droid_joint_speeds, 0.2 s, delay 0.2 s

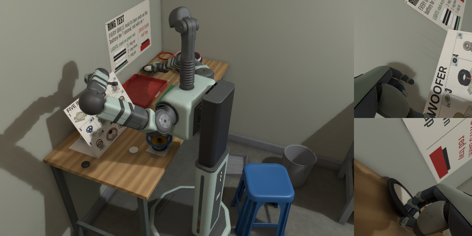R joints 89 45 28 44 0 18 -31, 668 -593 24, 42 -26 -87, 74 -46 50, 9, tips 13 27 104, 20 48 105, 6 50 105, -8 34 52. L joints 147 47 54 123 38 13 -46, 528 132 308, 42 -8 -91, -79 47 -40, 45, tips 13 0 104, 13 -78 105, 5 -37 63, -8 -34 55. Torso joints 690. Base. Camera -498 993 1089, 41 -68 -61, -85 -52 1

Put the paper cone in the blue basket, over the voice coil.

[0.42, 0.12, -0.10, 0.37, 0.12, 0.06, -0.12, 1.00, 0.000, 0.000, 0.000, 0.000, 0.000, 0.000, 0.000, 0.000, 0.000, 0.000, 0.000, -0.007, 0.01, 0.01, 0.00, 0.01, 0.00, 0.00, 0.00, 0.45, 0.000, 0.000, 0.000, 0.000, 0.000, 0.000, 0.000, 0.000, 0.000, 0.000, 0.000, 0.000, 0.000, 0.000, 0.000, 0.00]
